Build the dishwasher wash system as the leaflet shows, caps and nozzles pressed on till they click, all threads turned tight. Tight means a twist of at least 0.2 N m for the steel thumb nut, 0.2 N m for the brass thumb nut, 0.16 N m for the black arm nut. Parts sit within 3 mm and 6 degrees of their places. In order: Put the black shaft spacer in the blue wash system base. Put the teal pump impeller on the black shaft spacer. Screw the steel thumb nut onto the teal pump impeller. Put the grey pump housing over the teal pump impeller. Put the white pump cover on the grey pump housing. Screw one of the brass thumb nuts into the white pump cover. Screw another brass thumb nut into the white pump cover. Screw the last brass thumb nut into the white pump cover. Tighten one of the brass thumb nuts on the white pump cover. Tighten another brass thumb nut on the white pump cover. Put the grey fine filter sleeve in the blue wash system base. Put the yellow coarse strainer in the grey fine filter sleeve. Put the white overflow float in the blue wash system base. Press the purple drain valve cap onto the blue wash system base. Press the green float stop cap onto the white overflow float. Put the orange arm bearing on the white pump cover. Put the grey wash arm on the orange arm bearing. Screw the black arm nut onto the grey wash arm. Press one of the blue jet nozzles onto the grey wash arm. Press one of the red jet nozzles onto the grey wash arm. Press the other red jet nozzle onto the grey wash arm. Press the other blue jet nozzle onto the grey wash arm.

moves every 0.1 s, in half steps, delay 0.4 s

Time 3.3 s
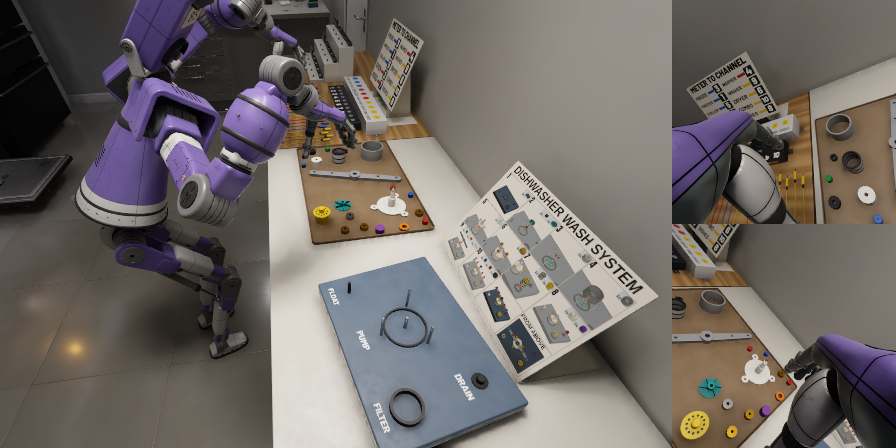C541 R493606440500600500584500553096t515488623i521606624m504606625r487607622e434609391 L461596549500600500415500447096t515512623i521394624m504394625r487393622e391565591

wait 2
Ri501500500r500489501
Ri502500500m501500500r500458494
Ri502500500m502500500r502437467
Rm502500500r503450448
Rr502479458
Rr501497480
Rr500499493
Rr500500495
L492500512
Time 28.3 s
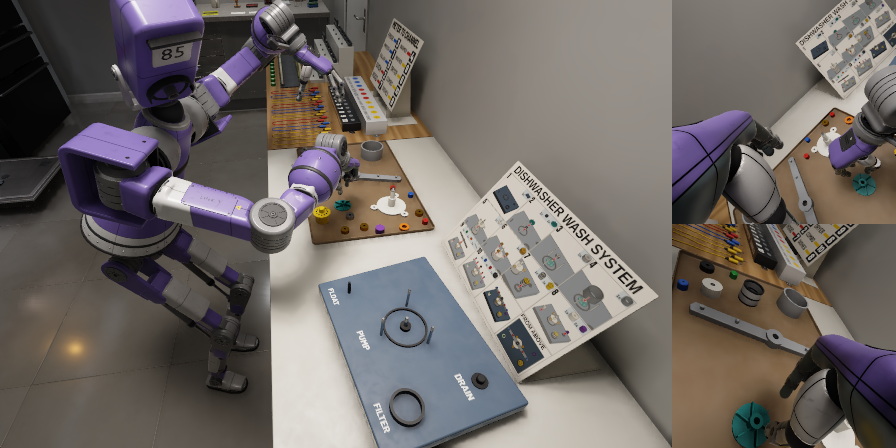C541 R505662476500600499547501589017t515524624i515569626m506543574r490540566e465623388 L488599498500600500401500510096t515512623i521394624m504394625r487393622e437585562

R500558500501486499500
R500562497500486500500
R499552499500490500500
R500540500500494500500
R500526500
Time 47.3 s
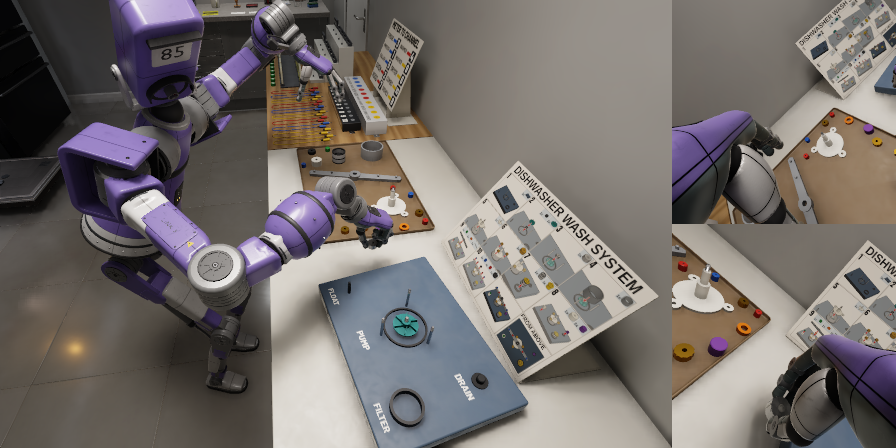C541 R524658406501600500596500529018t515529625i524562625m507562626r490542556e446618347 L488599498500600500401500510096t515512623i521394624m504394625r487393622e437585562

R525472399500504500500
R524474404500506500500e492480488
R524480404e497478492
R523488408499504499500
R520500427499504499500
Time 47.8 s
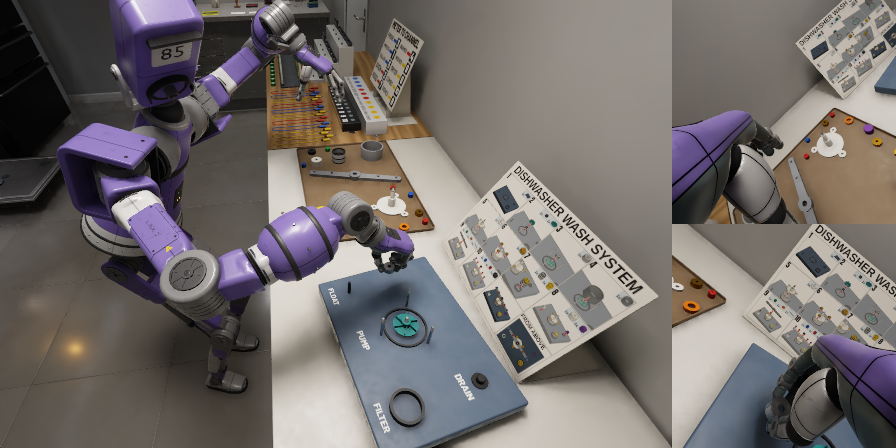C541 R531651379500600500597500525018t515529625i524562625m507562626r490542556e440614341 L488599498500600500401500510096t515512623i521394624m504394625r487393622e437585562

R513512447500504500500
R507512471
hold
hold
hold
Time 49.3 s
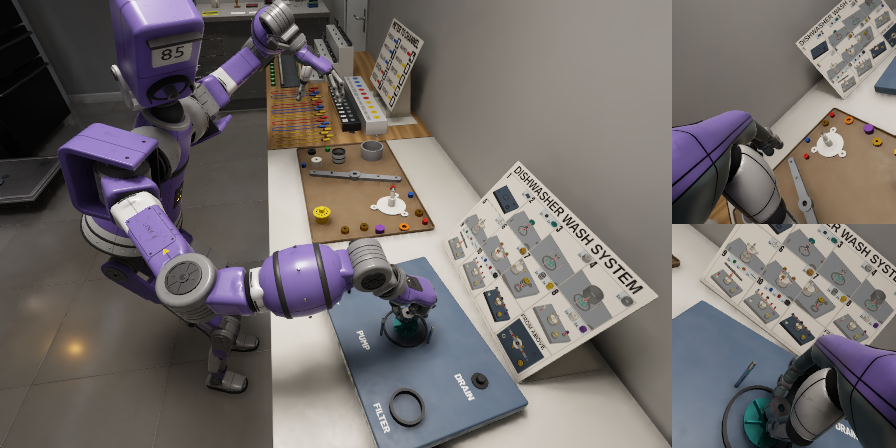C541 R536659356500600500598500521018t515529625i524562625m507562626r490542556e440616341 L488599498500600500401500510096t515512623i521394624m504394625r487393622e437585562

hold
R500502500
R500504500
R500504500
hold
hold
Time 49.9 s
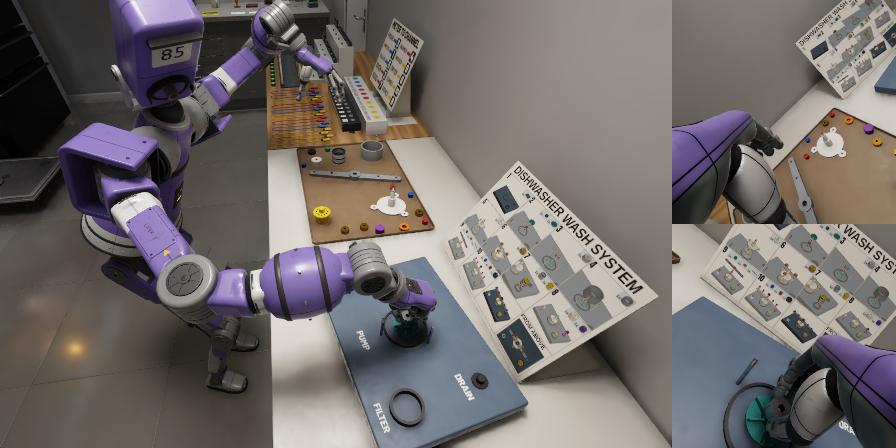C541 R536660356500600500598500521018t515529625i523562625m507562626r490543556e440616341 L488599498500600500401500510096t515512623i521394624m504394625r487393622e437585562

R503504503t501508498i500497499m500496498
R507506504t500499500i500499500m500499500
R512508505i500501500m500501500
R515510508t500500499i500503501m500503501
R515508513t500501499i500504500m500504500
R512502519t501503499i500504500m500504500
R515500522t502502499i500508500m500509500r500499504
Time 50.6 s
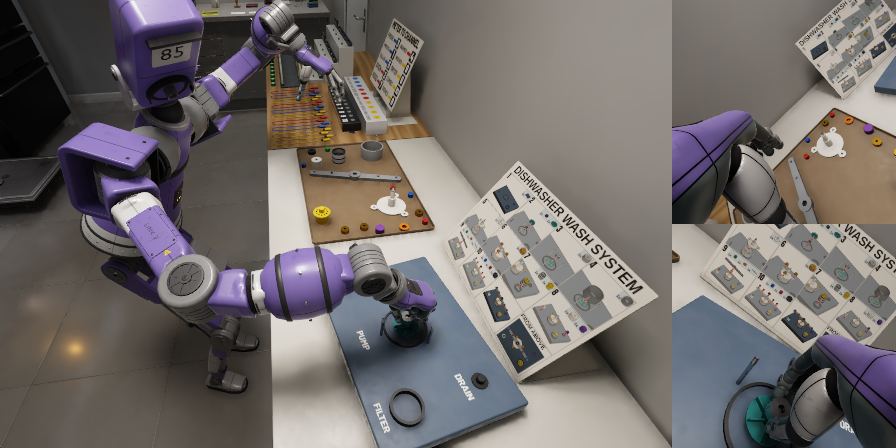C541 R537661356500600500598500521021t515526625i524562625m507561625r490543556e441617342 L488599498500600500401500510096t515512623i521394624m504394625r487393622e437585562

R521500519t502504499i500506500m500507500r500499505
R526500510t501507499r500499505
R527500500t499509499r500499505
R522500487t497510499r500499505
R517500478t495509499r500499504
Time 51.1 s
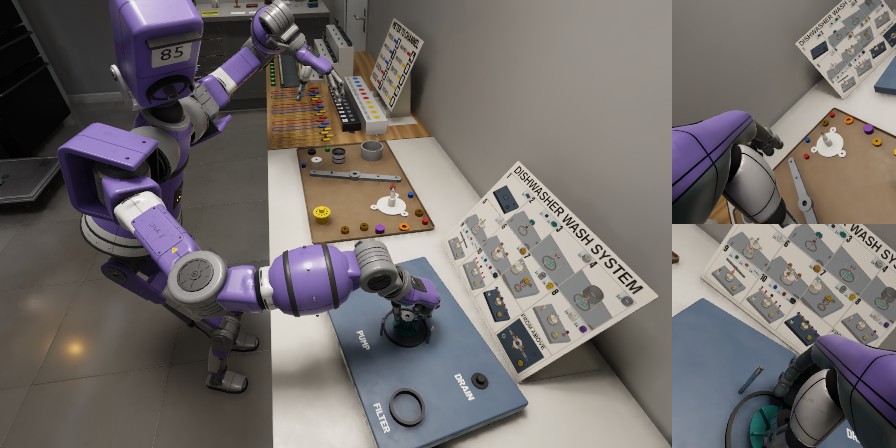C541 R540662360500600500598500521039t516515625i524570626m507569626r490542558e444617345 L488599498500600500401500510096t515512623i521394624m504394625r487393622e437585562

R507500471t492506499
R500500467t491502499
R488502471t491496500
R477504477t492491501
R472504489t495488502
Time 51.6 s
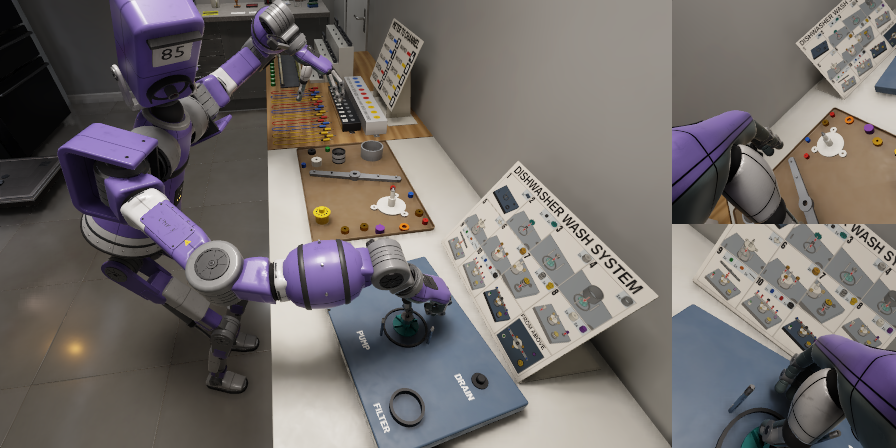C541 R545662360500600501598500521032t522525624i524571625m507572626r490541565e448617349 L488599498500600500401500510096t515512623i521394624m504394625r487393622e437585562

R472504499t499485502
R477502511t503488502
R484502521t505492501e486496485
R493500523t506496501
R501498523t505500500
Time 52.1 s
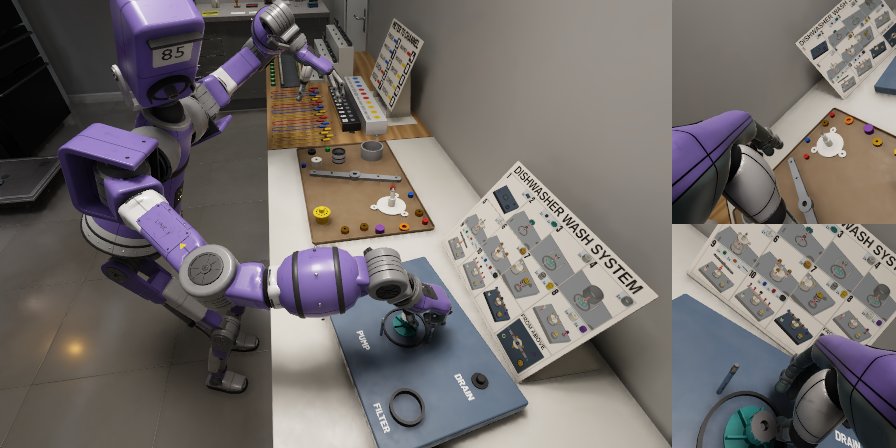C541 R543662354500600500598500521028t509529623i524571625m507572626r490541566e445617346 L488599498500600500401500510096t515512623i521394624m504394625r487393622e437585562

R511500518t504503500
R519500514t503504500
R523500507t502506500
R525500499t500508500
R523500489t498510499
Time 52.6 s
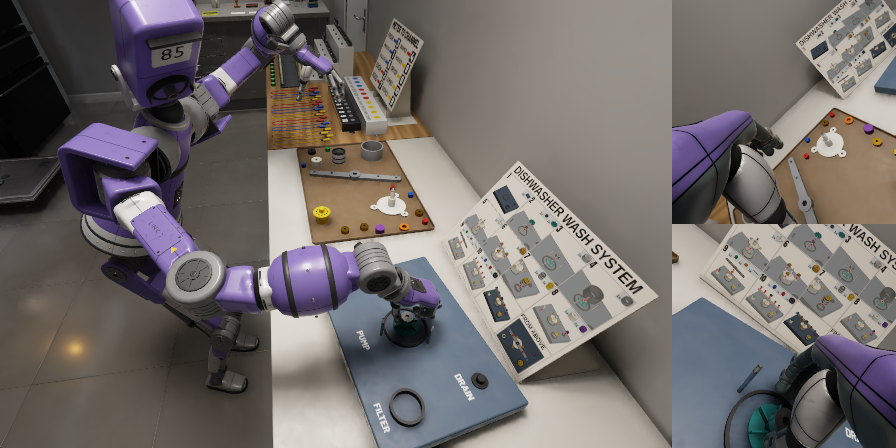C541 R540662359500600500598500521042t514515625i524571625m507572626r490541566e443617344 L488599498500600500401500510096t515512623i521394624m504394625r487393622e437585562

R517500478t495510499
R507500471t493508499
R500500467t490505499
R487502470t489499500
R479504476t490494501
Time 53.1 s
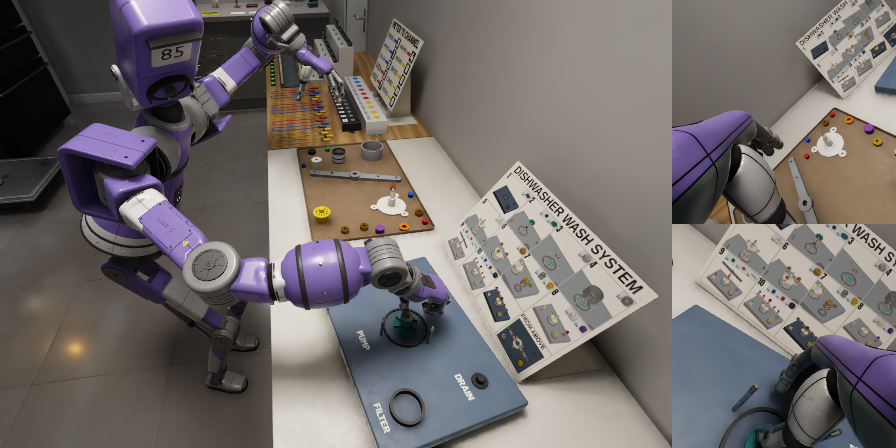C541 R545662361500600501598500521039t522518625i524571625m507572626r490541566e448616349 L488599498500600500401500510096t515512623i521394624m504394625r487393622e437585562

R472506486t493489502
R470506497t497486502
R477504511t501486502
R481502518t504491501
R491500513t506495501
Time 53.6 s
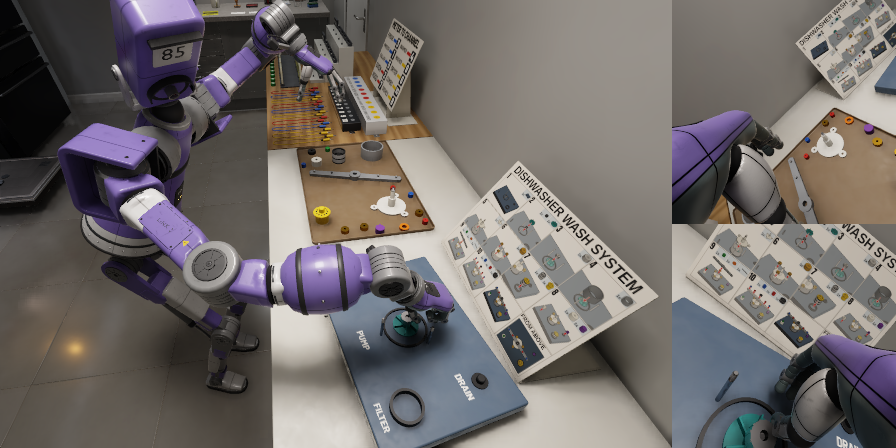C541 R544662355501600500598499521023t510533622i524571625m507572626r490541566e446616346 L488599498500600500401500510096t515512623i521394624m504394625r487393622e437585562

Rt507499501
Rt505501500
Rt504503500
R500500500t503504500
Rt502504500
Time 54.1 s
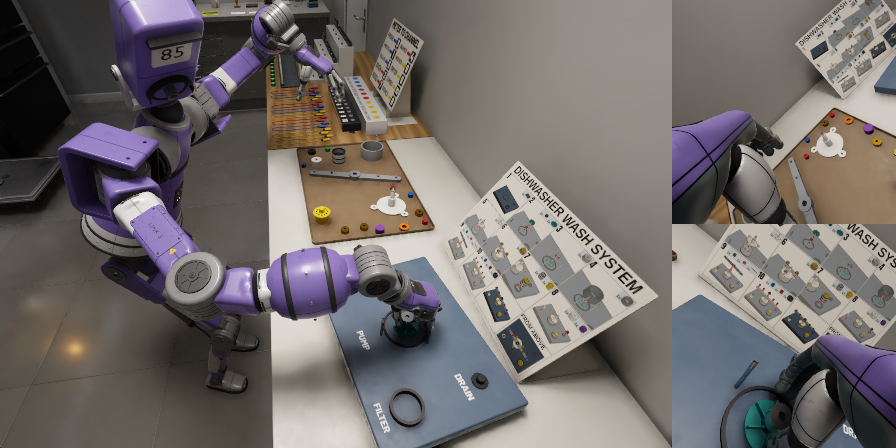C541 R539662357500600500598500521040t511516625i524571625m507572626r490541566e442617343 L488599498500600500401500510096t515512623i521394624m504394625r487393622e437585562

R502500504t501505499
R504500514t500506499
R508500521t500506499
R517500520t500507499
R523500513t500508499
R527498503t499510499
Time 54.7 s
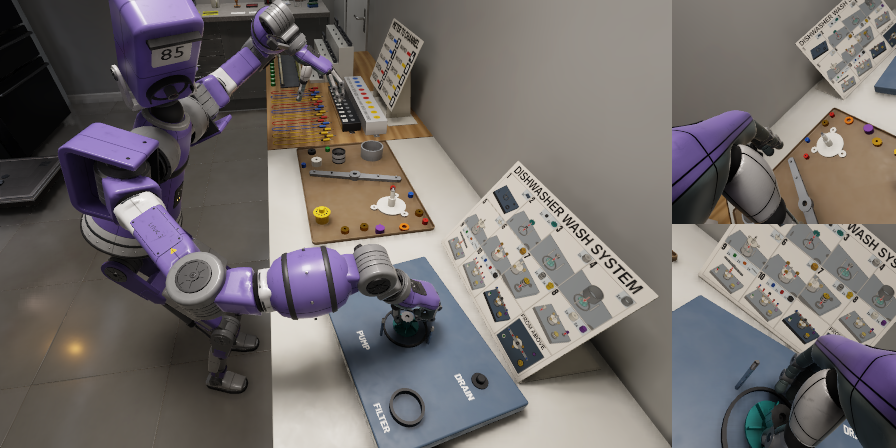C541 R539662358500600500598500521039t516517625i524571625m507572626r490541566e442617343 L488599498500600500401500510096t515512623i521394624m504394625r487393622e437585562

R525498493t497510499
R519500482t496507499
R511502475t494505499
R503502470t493500500
R491502471t493496501
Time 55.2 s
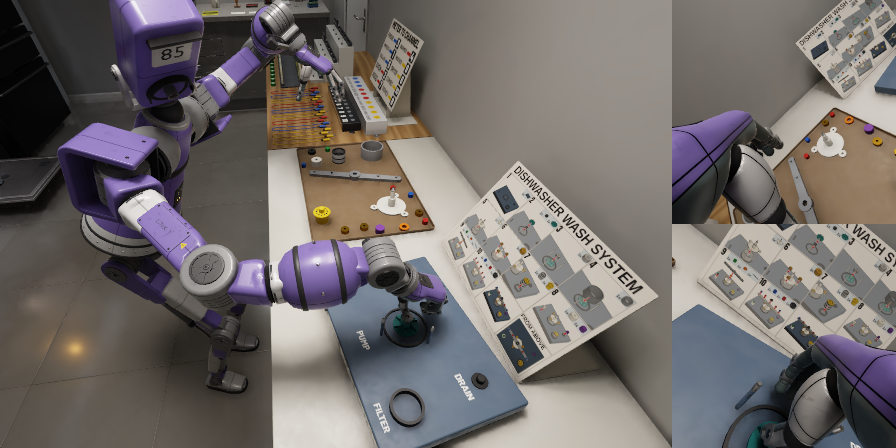C541 R544662361500600501598500521033t520523624i524571625m507572626r490541566e447617348 L488599498500600500401500510096t515512623i521394624m504394625r487393622e437585562

R482504476t493492501
R476504484499500501500t495488502
R473506494t498485502
R473504506t502485502e476498476
R478504515t504488502
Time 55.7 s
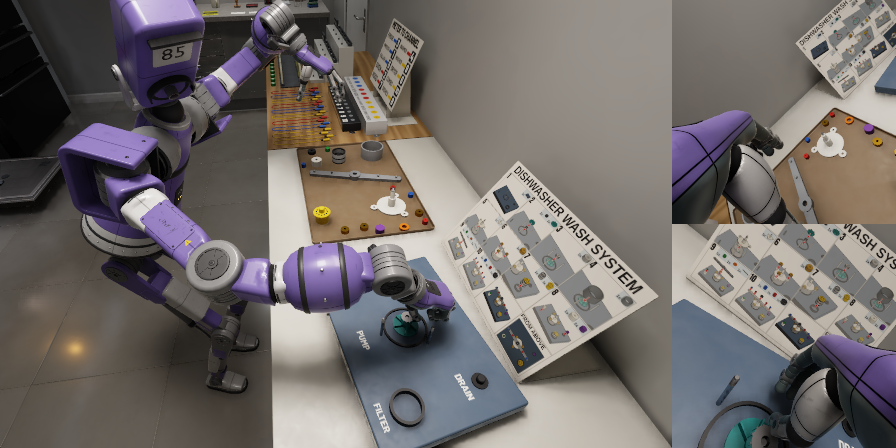C541 R545662355501600500598499521022t513534622i524571625m507572626r490541566e447616348 L488599498500600500401500510096t515512623i521394624m504394625r487393622e437585562

R488500522t506493501
R497502524t505498501
R507500522t504501500
R514500518t502505500
R520500510t501506499
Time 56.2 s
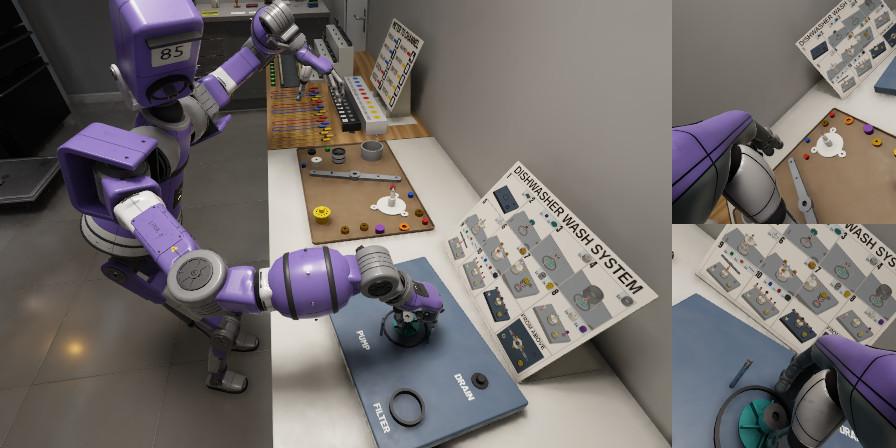C541 R539662356500600500598500521040t511516625i524571625m507572626r490541566e443616344 L488599498500600500401500510096t515512623i521394624m504394625r487393622e437585562

R524500503t500508499
R525500493t498509499
R519500482t496509499
R513500474t494507499
R504500469t491506499
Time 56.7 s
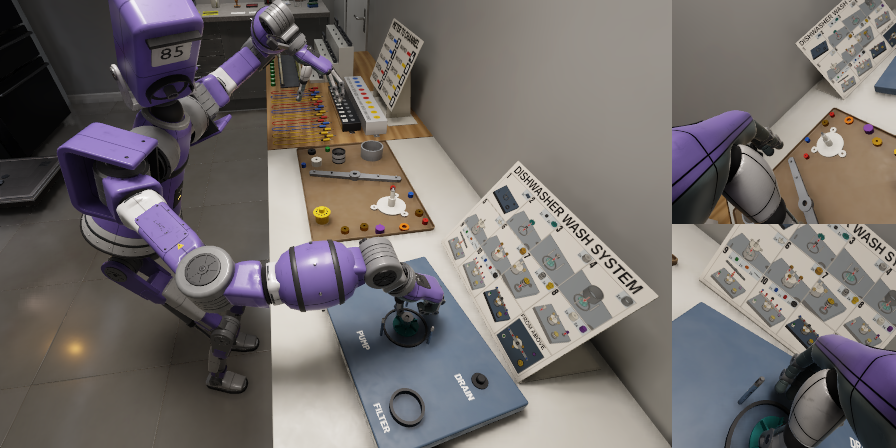C541 R543662361500600500598500521041t519515625i524571625m507572626r490541566e446617347 L488599498500600500401500510096t515512623i521394624m504394625r487393622e437585562

R493502469t489501500
R481504473t490496500
R475504480t492491501
R473504492t496487502
R473504506t500486502
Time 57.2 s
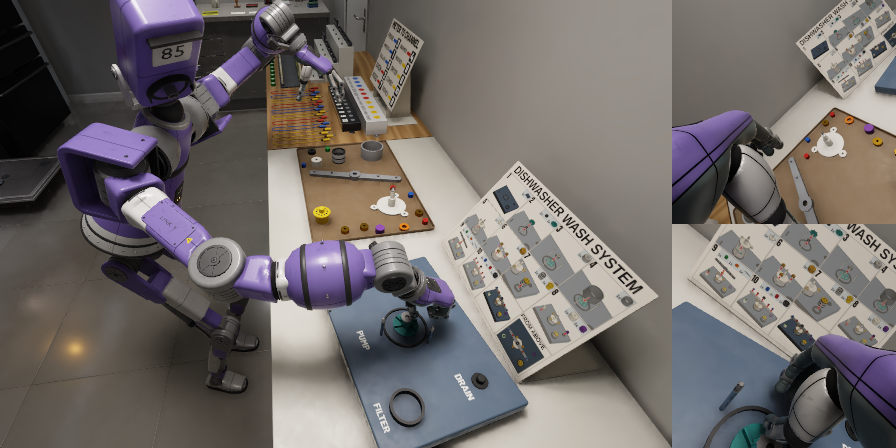C541 R546662357500600500598500521025t517532623i524571625m507572626r490541566e448616349 L488599498500600500401500510096t515512623i521394624m504394625r487393622e437585562

R480502517t503490502
R488502522t505494501
R498500523t506498501
R507500522t506501500
R515498519t505503500
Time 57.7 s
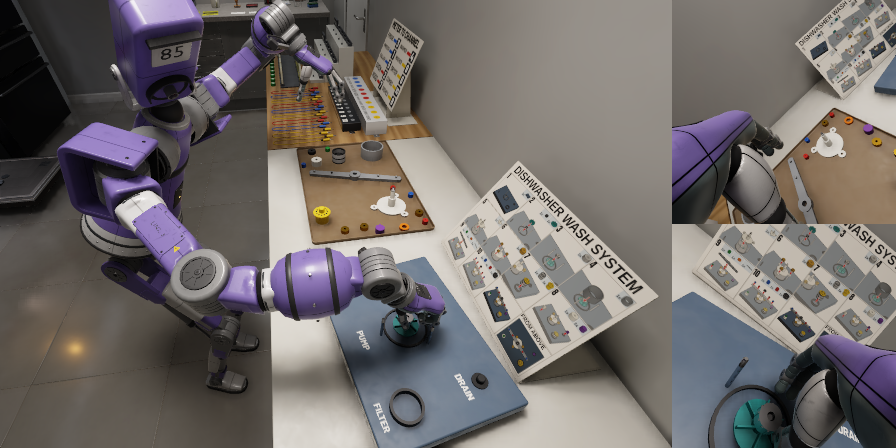C541 R540662356500600500598500521038t508519624i524571625m507572626r490541566e443617344 L488599498500600500401500510096t515512623i521394624m504394625r487393622e437585562

R520498510t503506500
R524500503t501507500
R524500492t499508499
R520500483t497509499
R511500475t494508499
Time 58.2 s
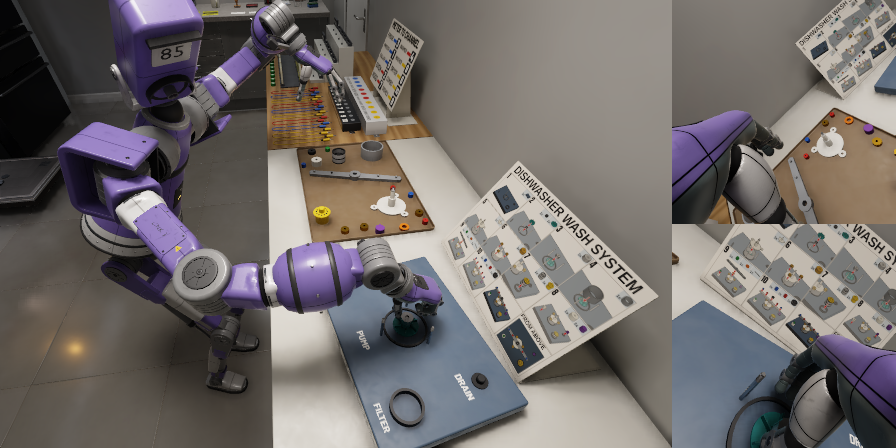C541 R542662361500600500598500521042t518515625i524571625m507572626r490541566e445617346 L488599498500600500401500510096t515512623i521394624m504394625r487393622e437585562

R504500469t491507499
R494502468t489503499
R481504473t489497500
R475504480t491492501e476498473
R473506492t494487502
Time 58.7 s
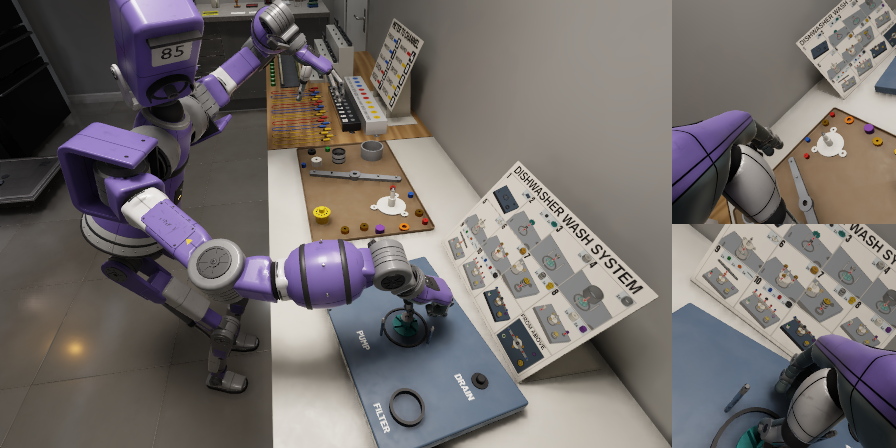C541 R546662358500600500598500521028t522529623i524571625m507572626r490541566e449616350 L488599498500600500401500510096t515512623i521394624m504394625r487393622e437585562

R473504506t499485503
R478502515t502488502
R485502516t505493501
R494502510t506497501
Rt505500500
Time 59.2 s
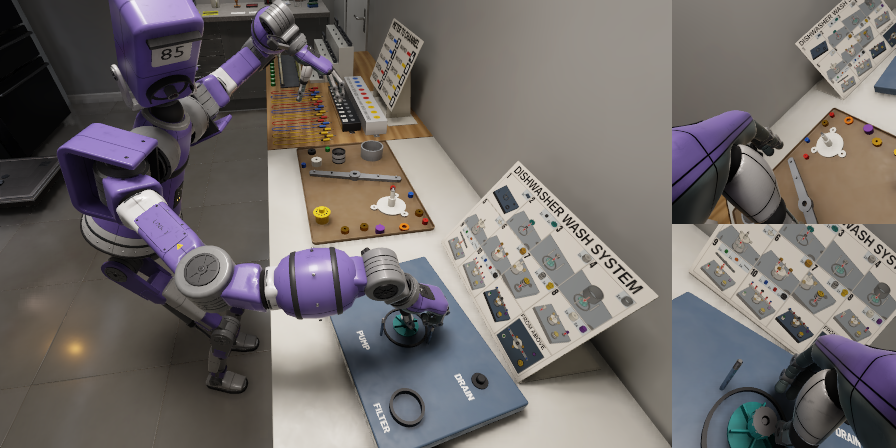C541 R541662354500600500598500521031t508526623i524571625m507572626r490541566e445616346 L488599498500600500401500510096t515512623i521394624m504394625r487393622e437585562

Rt503504500
Rt502505500
Rt501505500
Rt501505499
R503500508t501506499
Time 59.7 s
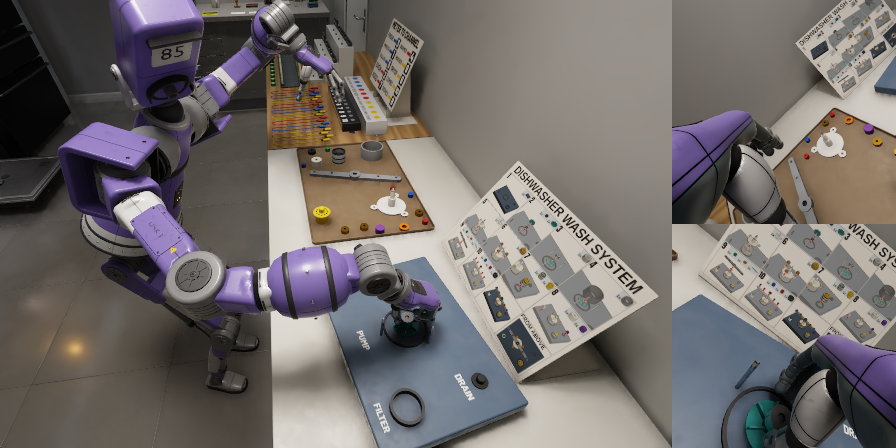C541 R539663357500600500598500521040t514517625i524571625m507572626r490541566e442617343 L488599498500600500401500510096t515512623i521394624m504394625r487393622e437585562

R507500519t501506499
R514498523t501507499
R520498520t502509499
R526498510t501511499
R528500498t499512499
R523500486
R516500479t495506499
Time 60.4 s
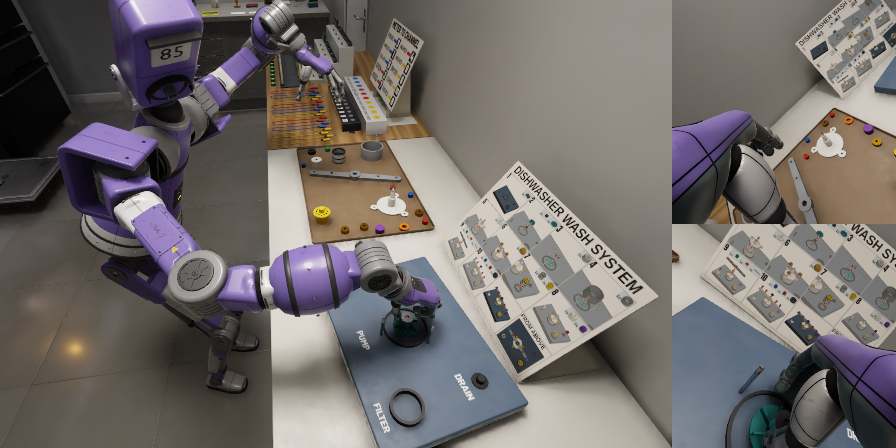C541 R540662360500600500598500521040t515516625i524571625m507572626r490541566e443617344 L488599498500600500401500510096t515512623i521394624m504394625r487393622e437585562

R507502474t494501499
R497502470t494497500
R487502475t495494501
R479504481t495491501
R474504490t497488502
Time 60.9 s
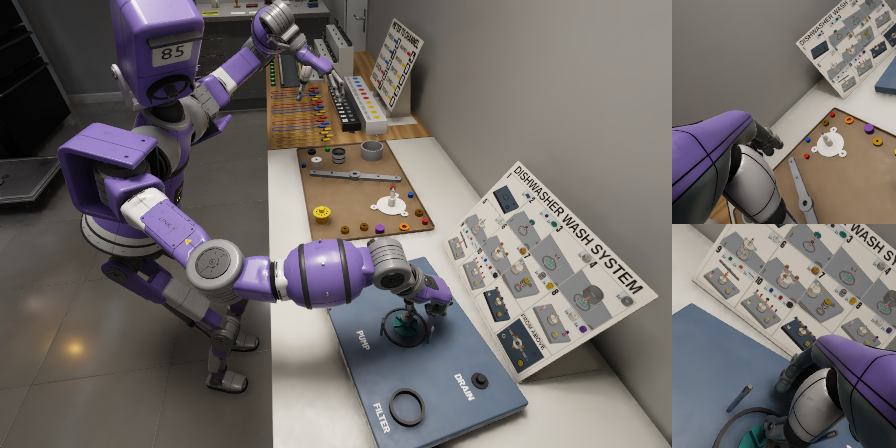C541 R546662359500600500598500521026t518530623i524571625m507572626r490541566e449616350 L488599498500600500401500510096t515512623i521394624m504394625r487393622e437585562

R472504499t500485502
R477504511t503485502
R483504522t506489502
R491500525t506495501
R501500523t505500501
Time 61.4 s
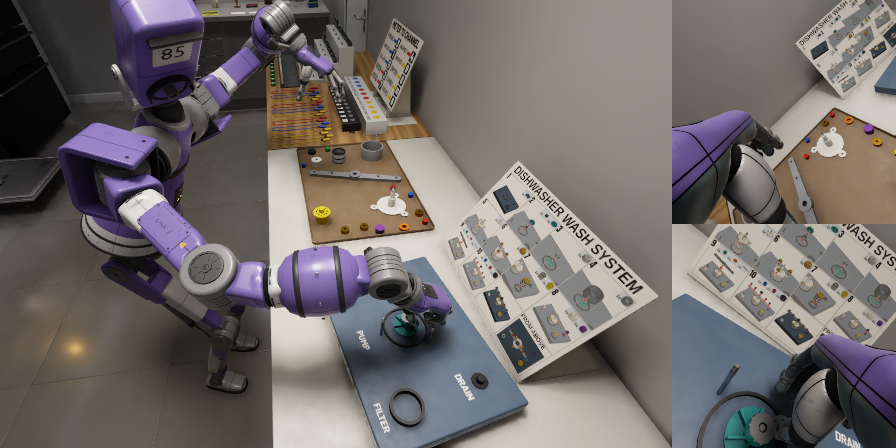C541 R542662354500600500598500521028t509528623i524571625m507572626r490541566e444617345 L488599498500600500401500510096t515512623i521394624m504394625r487393622e437585562

R511500521t502505500
R518500516t500507500
R523500507t499507499
R525500499t498508499
R525500487t496509499
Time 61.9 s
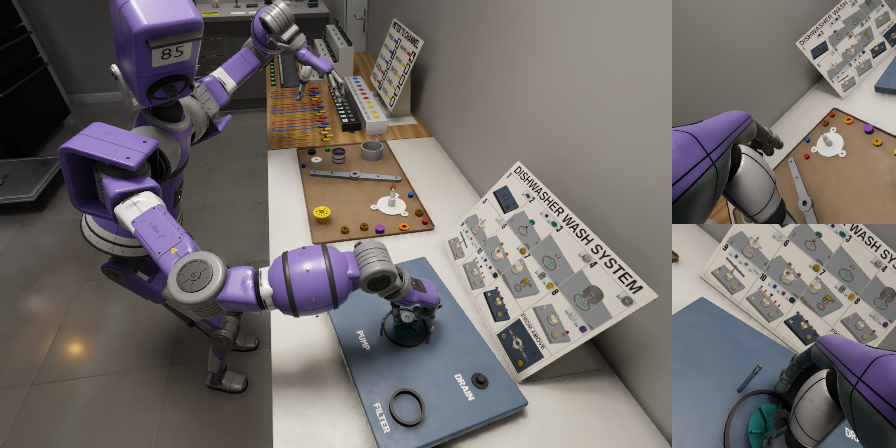C541 R539662359500600500598500521042t515514625i524571625m507572626r490541566e443617344 L488599498500600500401500510096t515512623i521394624m504394625r487393622e437585562

R520500478t495507499
R508500470t492507499
R498500466t491502499
R486502471t493497500e486494482
R477502477t495493500
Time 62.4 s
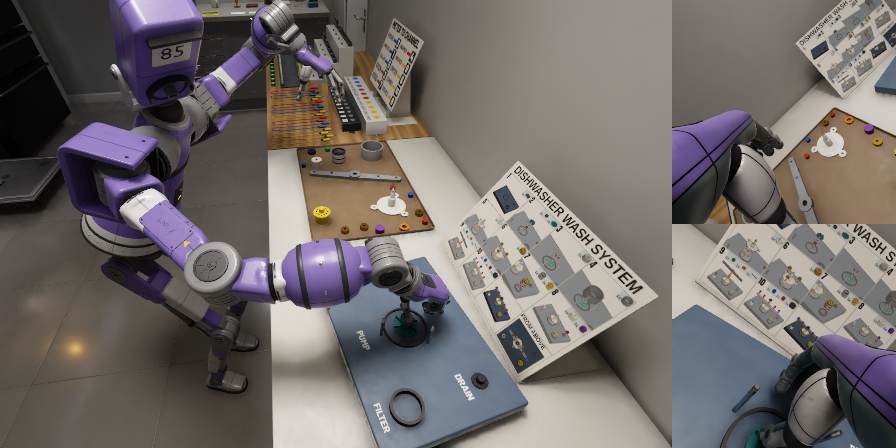C541 R545662361500600500598500521034t521522625i524571625m507572626r490541566e449617350 L488599498500600500401500510096t515512623i521394624m504394625r487393622e437585562

R474502490t498491501
R472502502t501492501
R478500513t502494501
R483500522t504496501
R493500526t505498501
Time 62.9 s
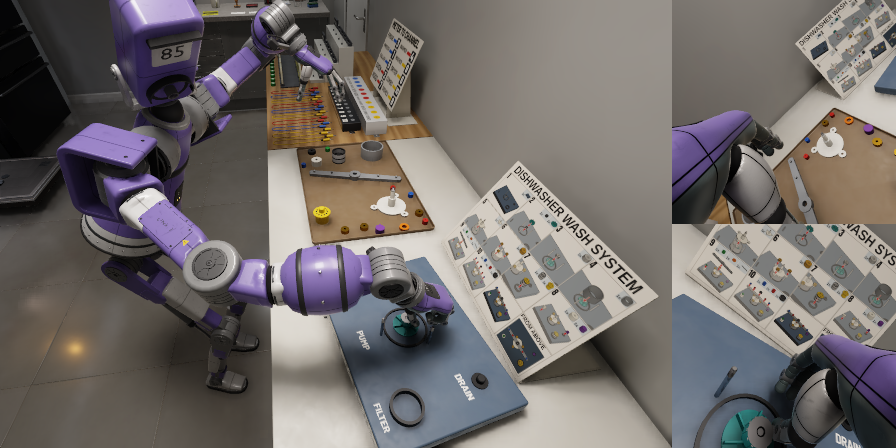C541 R543662354500600500598500521029t510527623i524571625m507572626r490541566e445616346 L488599498500600500401500510096t515512623i521394624m504394625r487393622e437585562

R503500527t506501501
R513500522t505503500
R521500519t504505500
R526500507t502506499
R527500497t500506499
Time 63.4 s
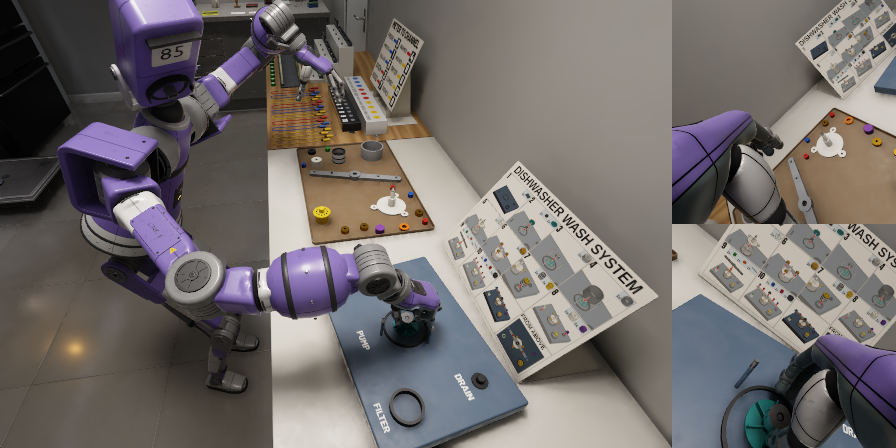C541 R539662358500600500598500521040t512517625i524571625m507572626r490541566e442617343 L488599498500600500401500510096t515512623i521394624m504394625r487393622e437585562

R523500486t498505499
R517500478t496504500
R507502471t493502500
R497502468t493499500
R486504471t492495501
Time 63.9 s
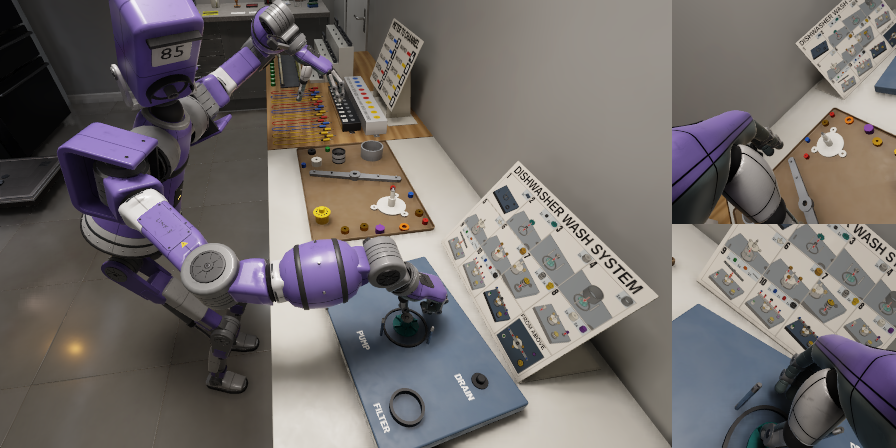C541 R545662361500600500598500521035t520522624i524571625m507572626r490541566e448616349 L488599498500600500401500510096t515512623i521394624m504394625r487393622e437585562

R476504476t493492501
R471504487t495489502
R469504502t499487502
R472502513t502491501
R478500518t504495500
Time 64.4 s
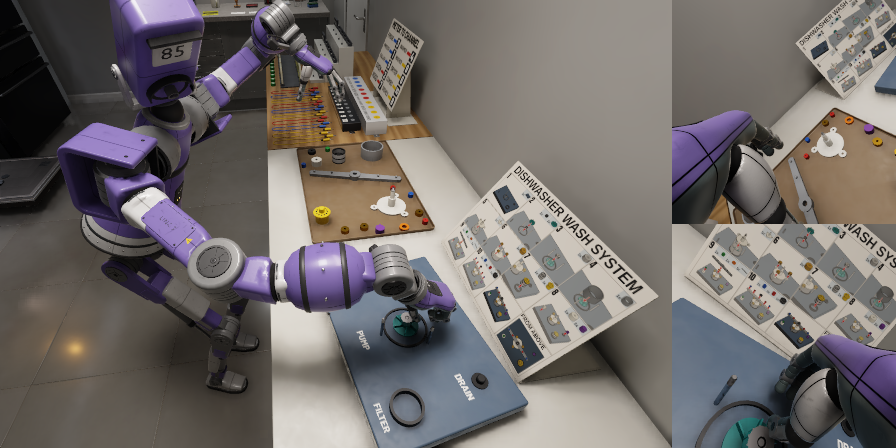C541 R545662355500600500598500521025t514531623i524571625m507572626r490541566e447616348 L488599498500600500401500510096t515512623i521394624m504394625r487393622e437585562

R489500512t504499500
R496502504t503503500
Rt502504500
hold
R499498499t500503500
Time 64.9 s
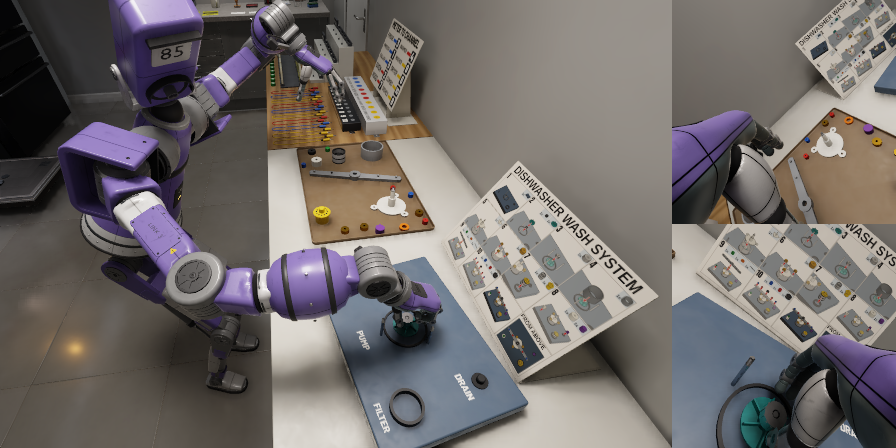C541 R538662357500600500598500521039t513517625i524571625m507572626r490541566e441617343 L488599498500600500401500510096t515512623i521394624m504394625r487393622e437585562

R494498497
R489498498
R490500499
hold
hold
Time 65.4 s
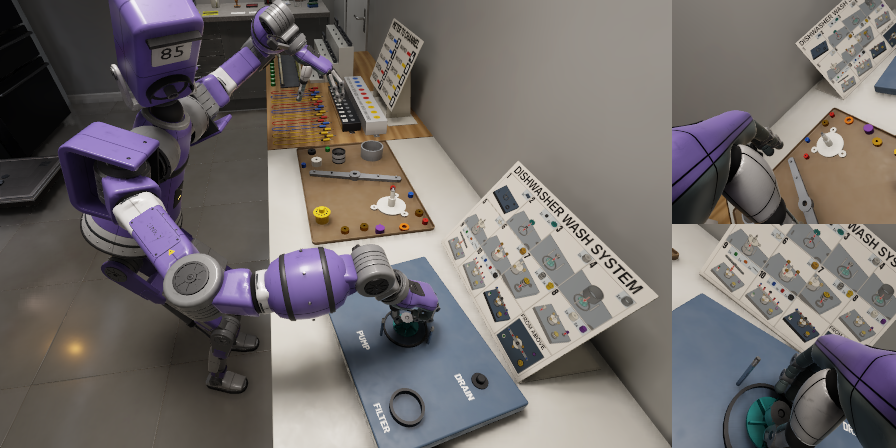C541 R537662357500600500598500521035t515521625i524571625m507572626r490541566e441617342 L488599498500600500401500510096t515512623i521394624m504394625r487393622e437585562

Rt500504500i500497500m500496500
Rt500506500i500495500m500494500
Rt500506500i500495500m500494500
Rt500506500i500495500m500494500
Rt500501500i500495500m500494500
Ri500495500m500499499
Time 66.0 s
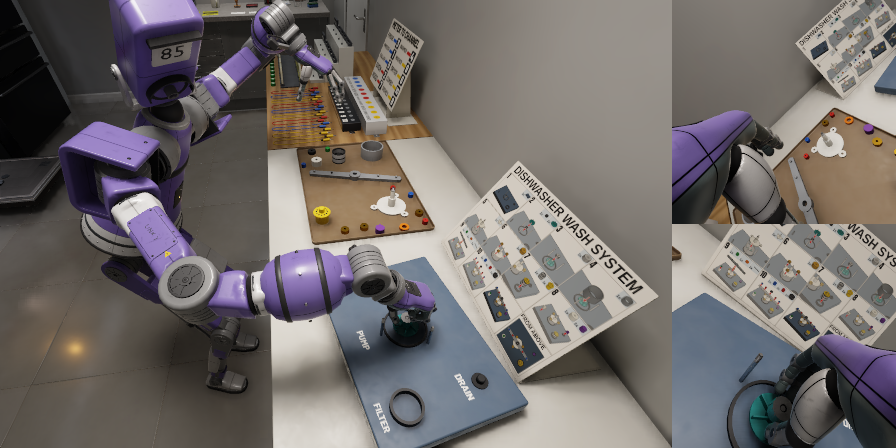C541 R536662356500600500598500521028t515525625i524569625m507568626r490541566e440618341 L488599498500600500401500510096t515512623i521394624m504394625r487393622e437585562

Ri500495500
Rt501509498i500498499m499495498
Rt502520494i499494497m499489497r500500497
Rt502525492i498491497m499487496
R501500499500502500500t502523492i498491497r500500497
